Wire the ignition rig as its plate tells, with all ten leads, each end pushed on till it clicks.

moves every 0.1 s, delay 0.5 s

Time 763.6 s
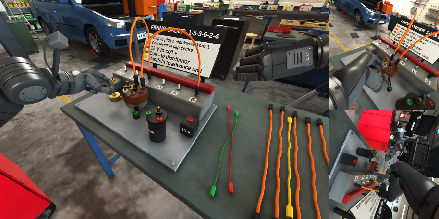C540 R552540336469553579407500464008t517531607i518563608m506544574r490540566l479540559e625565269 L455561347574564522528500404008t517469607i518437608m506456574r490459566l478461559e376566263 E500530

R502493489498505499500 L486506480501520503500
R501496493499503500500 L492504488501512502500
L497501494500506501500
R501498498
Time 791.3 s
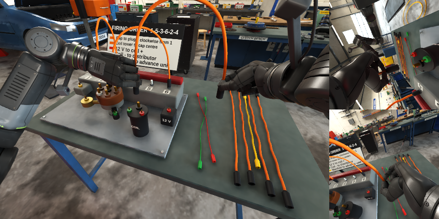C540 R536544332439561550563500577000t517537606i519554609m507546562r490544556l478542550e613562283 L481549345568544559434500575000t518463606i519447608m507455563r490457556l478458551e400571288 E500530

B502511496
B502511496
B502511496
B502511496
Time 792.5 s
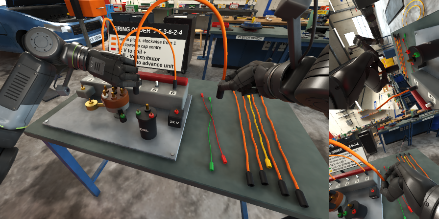C540 R536544332439561550564500577000t517537606i519554609m507546562r490544556l478542550e613562283 L481549345568544559434500575000t518463606i519447608m507455563r490457556l478458551e400571287 E500530

B501506497
B501505498
B501505499
hold
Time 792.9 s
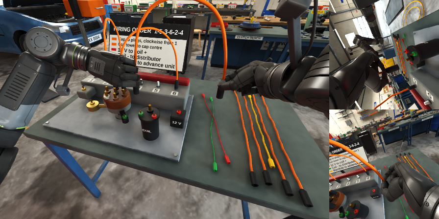C540 R536544332439561550563500577000t517537606i519554609m507546562r490544556l478542550e613562283 L481549345568544559434500575000t518463606i519447608m507455563r490457556l478458551e400571287 E500530

B500502499
hold
hold
B500501500
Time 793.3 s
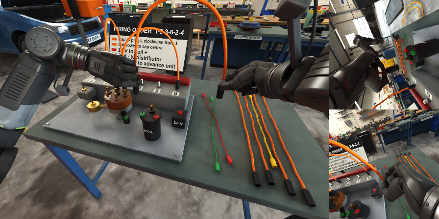C540 R536544332439561550563500577000t517537606i519554609m507546562r490544556l478542550e613562283 L481549345568544559434500575000t518463606i519447608m507455563r490457556l478458551e400571287 E500530

B501502499
B501503499
B501504499
B501506498
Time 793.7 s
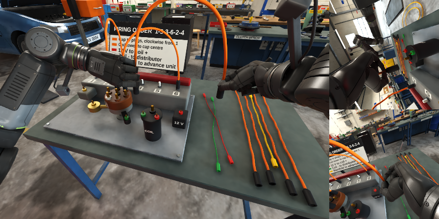C540 R536544332439561550563500577000t517537606i519554609m507546562r490544556l478542550e613562283 L481549345568544559434500575000t518463606i519447608m507455563r490457556l478458551e400571287 E500530

B501507497
B501507497
B501507497
B502508497
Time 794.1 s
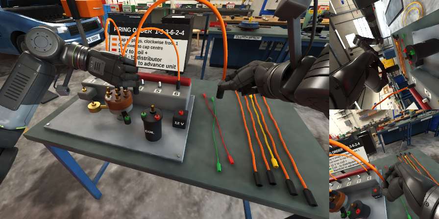C540 R536544332439561550563500577000t517537606i519554609m507546562r490544556l478542550e613562283 L481549345568544559434500575000t518463606i519447608m507455563r490457556l478458551e400571287 E500530

B502509497
B502510497
B502510496
B502511496
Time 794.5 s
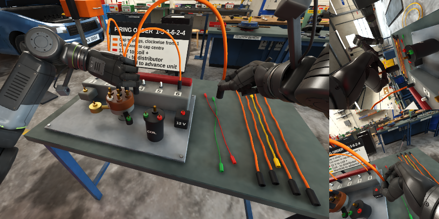C540 R536544332439561550563500577000t517537606i519554609m507546562r490544556l478542550e613562283 L481549345568544559434500575000t518463606i519447608m507455563r490457556l478458551e400571287 E500530

B502511496
B502511496
B503511495
B503511495
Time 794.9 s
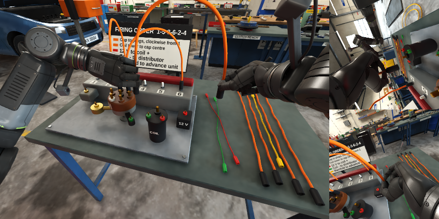C540 R536544332439561550563500577000t517537606i519554609m507546562r490544556l478542550e613562283 L481549345568544559434500575000t518463606i519447608m507455563r490457556l478458551e400571287 E500530

B502511496
B502510496
B502510496
B502510496
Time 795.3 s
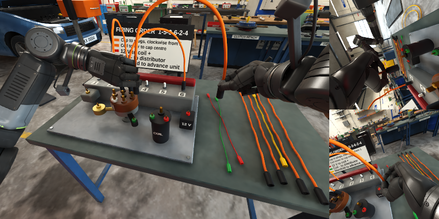C540 R536544332439561550563500577000t517537606i519554609m507546562r490544556l478542550e613562283 L481549345568544559434500575000t518463606i519447608m507455563r490457556l478458551e400571287 E500530

B502509497
B502509497
B502508497
B501507497
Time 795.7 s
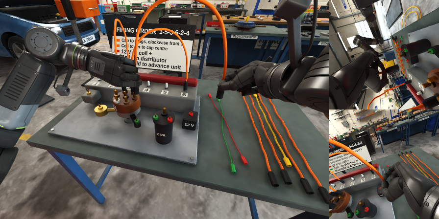C540 R536544332439561550563500577000t517537606i519554609m507546562r490544556l478542550e613562283 L481549345568544559434500575000t518463606i519447608m507455563r490457556l478458551e400571287 E500530

B501506498
B501505498
B501504498
B501504498
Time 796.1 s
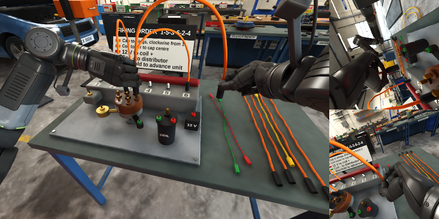C540 R536544332439561550563500577000t517537606i519554609m507546562r490544556l478542550e613562283 L481549345568544559434500575000t518463606i519447608m507455563r490457556l478458551e400571287 E500530

hold
hold
hold
B500501500
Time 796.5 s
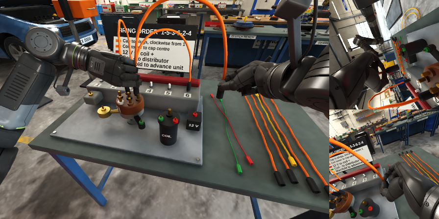C540 R536544332439561550563500577000t517537606i519554609m507546562r490544556l478542550e613562283 L481549345568544559434500575000t518463606i519447608m507455563r490457556l478458551e400571287 E500530

B500502499
B500503499
B501504498
B501505498
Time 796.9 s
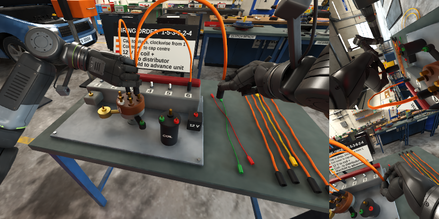C540 R536544332439561550564500577000t517537606i519554609m507546562r490544556l478542550e613562283 L481549345568544559434500575000t518463606i519447608m507455563r490457556l478458551e400571287 E500530

B501506498
B501507498
B502508497
B502509496
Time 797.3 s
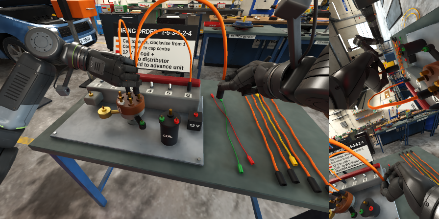C540 R536544332439561550563500577000t517537606i519554609m507546562r490544556l478542550e613562283 L481549345568544559434500575000t518463606i519447608m507455563r490457556l478458551e400571287 E500530

B502509496
B502510496
B502510496
B502510496
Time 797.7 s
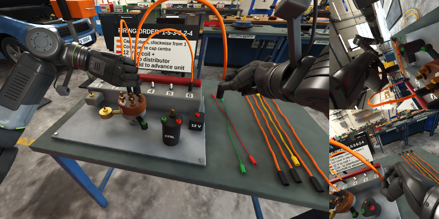C540 R536544332439561550563500577000t517537606i519554609m507546562r490544556l478542550e613562283 L481549345568544559434500575000t518463606i519447608m507455563r490457556l478458551e400571287 E500530

B502511496
B502511496
B502511496
B503511496
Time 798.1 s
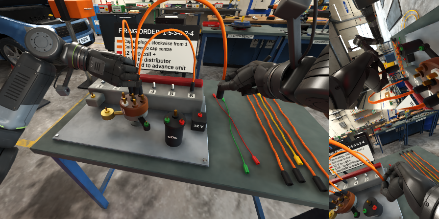C540 R536544332439561550563500577000t517537606i519554609m507546562r490544556l478542550e613562283 L481549345568544559434500575000t518463606i519447608m507455563r490457556l478458551e400571287 E500530

B503511496
B502510496
B502510496
B502510496
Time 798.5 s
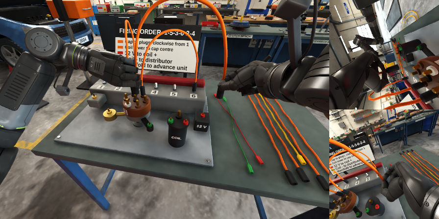C540 R536544332439561550563500577000t517537606i519554609m507546562r490544556l478542550e613562283 L481549345568544559434500575000t518463606i519447608m507455563r490457556l478458551e400571287 E500530

B502509497
B501508497
B501508497
B501507497
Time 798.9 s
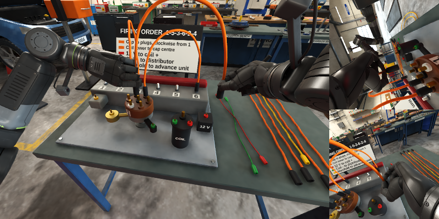C540 R536544332439561550564500577000t517537606i519554609m507546562r490544556l478542550e613562283 L481549345568544559434500575000t518463606i519447608m507455563r490457556l478458551e400571287 E500530

B502506498
B501505498
B501504498
B501503499
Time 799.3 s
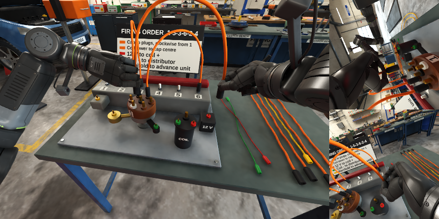C540 R536544332439561550564500577000t517537606i519554609m507546562r490544556l478542550e613562283 L481549345568544559434500575000t518463606i519447608m507455563r490457556l478458551e400571287 E500530

hold
hold
B500501499
hold
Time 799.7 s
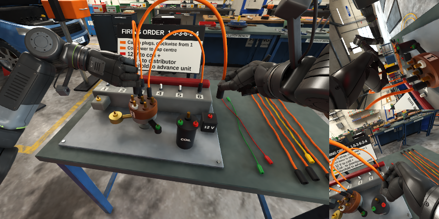C540 R536544332439561550564500577000t517537606i519554609m507546562r490544556l478542550e613562283 L481549345568544559434500575000t518463606i519447608m507455563r490457556l478458551e400571287 E500530

B500502499
B500503499
B501505498
B501506498
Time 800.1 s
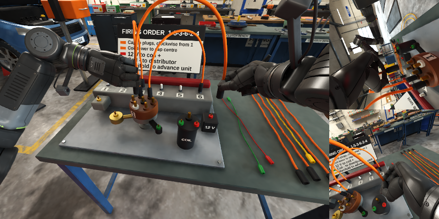C540 R536544332439561550564500577000t517537606i519554609m507546562r490544556l478542550e613562283 L481549345568544559434500575000t518463606i519447608m507455563r490457556l478458551e400571287 E500530

B501507498
B501507498
B502508497
B502508496
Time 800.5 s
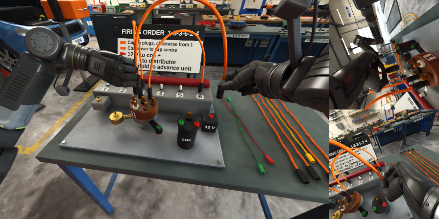C540 R536544332439561550563500577000t517537606i519554609m507546562r490544556l478542550e613562283 L481549345568544559434500575000t518463606i519447608m507455563r490457556l478458551e399571287 E500530

B502509496
B502510496
B502511496
B502511496
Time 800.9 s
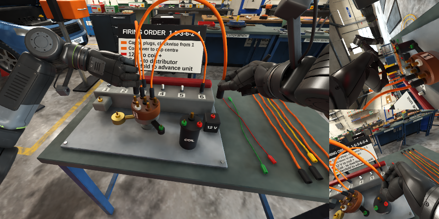C540 R536544332439561550564500577000t517537606i519554609m507546562r490544556l478542550e613562283 L481549345568544559434500575000t518463606i519447608m507455563r490457556l478458551e400571287 E500530

B502510496
B503511496
B503511496
B502511496
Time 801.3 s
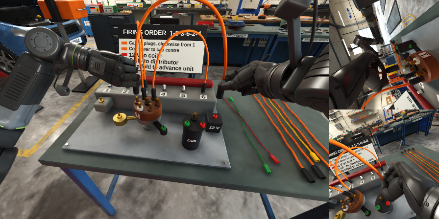C540 R536544332439561550563500577000t517537606i519554609m507546562r490544556l478542550e613562283 L481549345568544559434500575000t518463606i519447608m507455563r490457556l478458551e400571287 E500530

B502510496
B502510496
B502510496
B502510496
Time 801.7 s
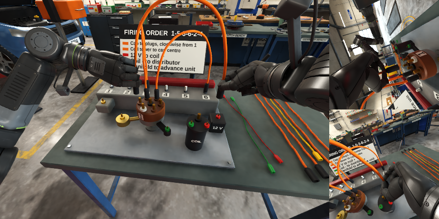C540 R536544332439561550563500577000t517537606i519554609m507546562r490544556l478542550e613562283 L481549345568544559434500575000t518463606i519447608m507455563r490457556l478458551e399571287 E500530

B502509497
B502508497
B501508497
B501507497
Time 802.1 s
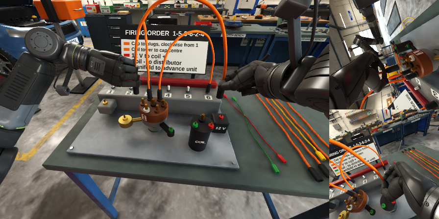C540 R536544332439561550563500577000t517537606i519554609m507546562r490544556l478542550e613562283 L481549345568544559434500575000t518463606i519447608m507455563r490457556l478458551e400571287 E500530

B501506498
B501504498
B501504498
hold
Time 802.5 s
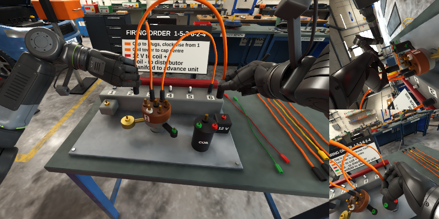C540 R536544332439561550564500577000t517537606i519554609m507546562r490544556l478542550e613562283 L481549345568544559434500575000t518463606i519447608m507455563r490457556l478458551e400571287 E500530

B500502500
B500502500
B502510496
B505524490
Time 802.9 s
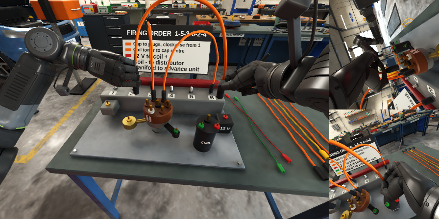C540 R536544332439561550564500577000t517537606i519554609m507546562r490544556l478542550e613562283 L481549345568544559434500575000t518463606i519447608m507455563r490457556l478458551e400571287 E500530

B508538485
B509543484
B508537487
B505521492
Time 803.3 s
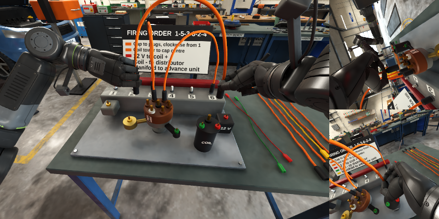C540 R536544332439561550563501577000t517537606i519554609m507546562r490544556l478542550e612562283 L481549345568544559434500575000t518463606i519447608m507455563r490457556l478458551e399571288 E500530

hold
hold
hold
hold
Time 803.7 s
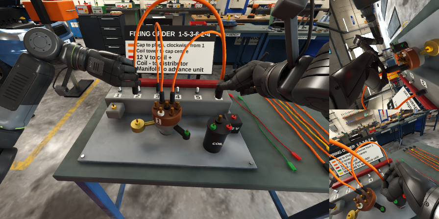C540 R536544332439562550563500577000t517537606i519554609m507546562r490544556l478542550e614561283 L481549345568544559434501575000t518463606i519447608m507455563r490457556l478458551e401571287 E500530

hold
hold
hold
hold
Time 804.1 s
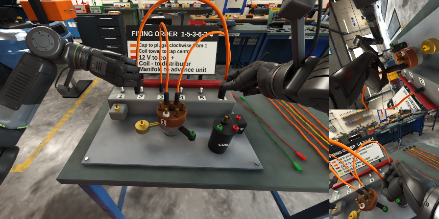C540 R537545331439561550564501577000t517537606i519554609m507546562r490544556l478542550e612562283 L482549345568544559434500576000t518463606i519447608m507455563r490457556l478458551e399571288 E500530

hold
hold
R499499500 L499499500
R494501503 L498500505500499500500
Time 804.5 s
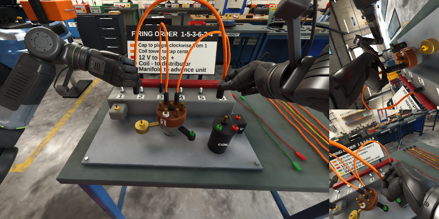C540 R536544332439561550563500577000t517537606i519554609m507546562r490544556l478542550e613562283 L481549345568544559434500575000t518463606i519447608m507455563r490457556l478458551e400571287 E500530

R487505506501500501500 L497502513501498500500
R476510513502501502500 L494505526501496499500
R467514520502501502500 L491507538501494499500
R462519524502501502500 L489509549502492499500
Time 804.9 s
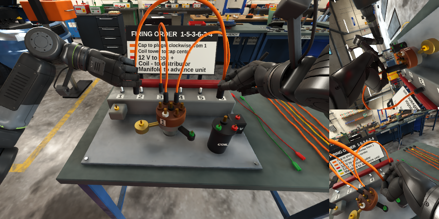C540 R536544332439561550564500577000t517537606i519554609m507546562r490544556l478542550e613562283 L481549345568544559434500575000t518463606i519447608m507455563r490457556l478458551e400571287 E500530

R463521523501502503500 L488511553502491499500t502484491i503515490
R471520517501501503500t503516490i504484489m500500501r500499500e478512511 L489510549502491499500t503482489i504517488e517491511
R481517511500501503500e487510505 L491507541502492499500t503479487i505519486e515489510
R491512505t502515491i503485490 L494504529502494499500t503477484i505521483
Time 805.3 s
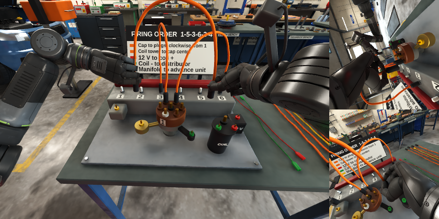C540 R527548337438559551564500577000t517537606i519554609m507546562r490544556l478542550e606564289 L479551355565543563431500572000t518463606i519447608m507455563r490457556l478458551e403571290 E500530

R496507501499500501500t502514492i503486491 L497503517t504475482i506523481
R499503499 L498501507t504475483
L499499501500499500500t503479487i505520486m500499499r500499499l500500499
L500498499t502483490i503516489m500499498r500499498l500499499
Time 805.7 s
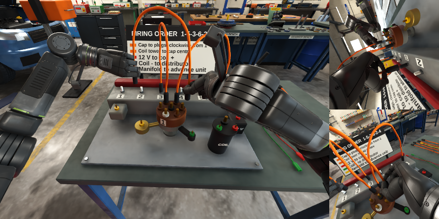C540 R515557345437557553565502576000t517537606i519554609m507545563r490543556l478542550e597569293 L474555376558540571423500564000t518463606i519447608m507455563r490457556l478458551e410568294 E500530

Lt502487493i503513492
Lr499500500
Lm500501501l501501501
R500500500500500501500 Lr500500501
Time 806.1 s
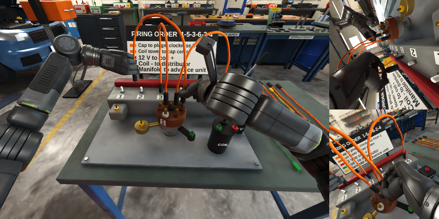C540 R514559345436557552565504576000t517537606i519554609m507546563r490543556l478542550e596571294 L473557381557540572421500562000t518463606i519447608m507455563r490457555l478458550e412566295 E500530

R500501500
R500503499
R500503499
R500503499
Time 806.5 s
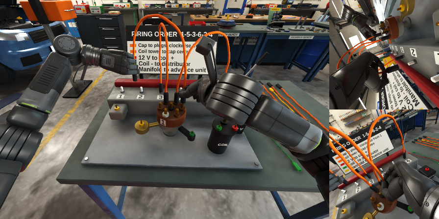C540 R514559345436557552565504576000t517537606i519554609m507546563r490543556l478542550e596571294 L473557381556540573421500561000t518463606i519447608m507454561r489457555l478457550e412567295 E500530

R500503499
hold
hold
hold
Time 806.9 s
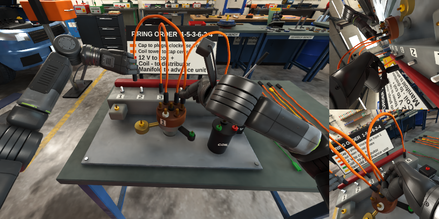C540 R514560346436556552565504576000t517537606i519554609m507546563r490543556l478542550e596572293 L473557381556540573421500561000t518463606i519447608m507455562r490456555l478458550e412567295 E500530

hold
hold
hold
hold
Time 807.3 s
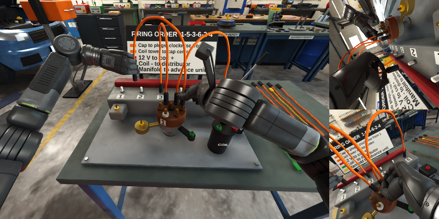C540 R514561346436556552565504576000t517537606i519554609m507546563r490543556l478542550e596573293 L473557381556540573421500561000t518463606i519447608m507455562r490456555l478458550e412567295 E500530

R500504499
R501510499
R501513500
R501516500t503516491i504484490
R500517501t503519488i504482487
R500520501t504521487i505480486
R501519501t504524485i505478484e503506497
R501516500t504526483i506477482
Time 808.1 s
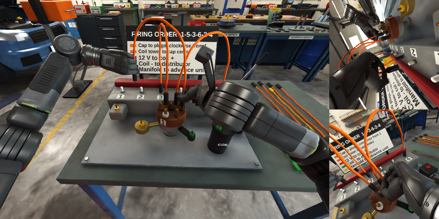C540 R514564346435556552565504576000t517537606i519554608m507546563r490543556l478542550e597575292 L473556381556539573421500561000t518463606i519447608m507455562r490456555l478458550e412567296 E500530

Rt504527482i506476481
Rt504527483
hold
R501514500t504524485i505478484m500499501r500500501l500500501
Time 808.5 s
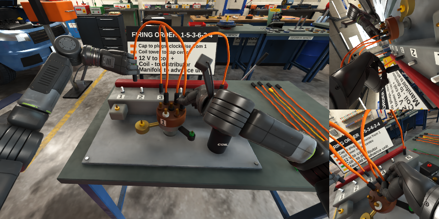C540 R514566347435554553565503576000t518537605i519554607m507546563r490543556l478542550e598576292 L473557382556539573421500561000t518463606i519447608m507455562r490456555l478458550e413567296 E500530

R500511500499500499500t502513494i502490493m500499505r500499504
R500507500t500499501i499504500m500499508r500498508l501498505
R500502499500500500500t500493502i498510501m500501507r500499506l501497508 L502499500
R500499499t500492503i498511502m500500506 L503502501
R500498499501500501500t499491503i498510502m500500502r500500502 L506507502
R501495497t499497501i499502500m500500502r500500502 L507511504
R504495495501500500500t499500500i500499500m500499501 L509515505499500499500
